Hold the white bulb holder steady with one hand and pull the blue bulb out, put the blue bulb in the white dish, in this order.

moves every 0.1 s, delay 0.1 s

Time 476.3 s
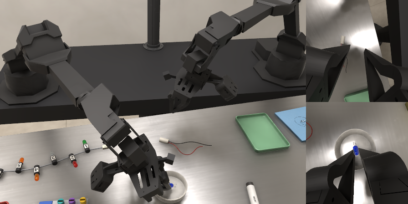C538 R510637347552585507518497402008 L515621396473596509536502593030

hold
R502486494498501498500
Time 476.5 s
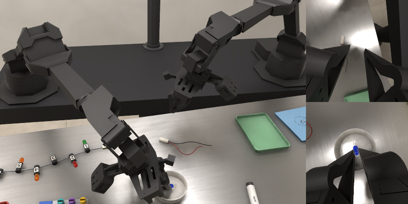C538 R510638347552585507518497402008 L515621396473596509536502593030

hold
hold
R502486494498501498511
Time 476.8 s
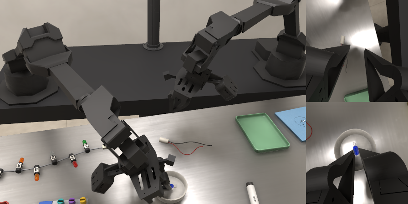C538 R510638347552585507518497402008 L515621396473596509536502593030

hold
hold
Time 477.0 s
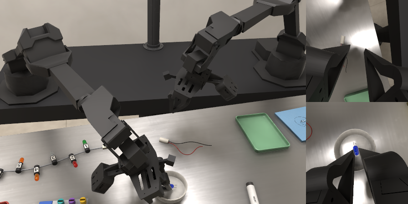C538 R510637347552585507518497402019 L515621396473596509536502593030

R501487495
R501483495
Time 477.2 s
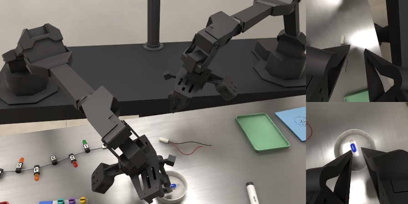C538 R510637346552585507518497402019 L515621396473596509536502593030

R497461497496501496500
R491436500495501494500
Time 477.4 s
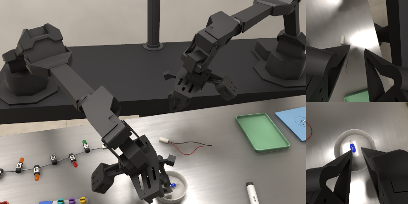C538 R510637346552585507518497402019 L515621396473596509536502593030

R481419504
R474413505494500494500
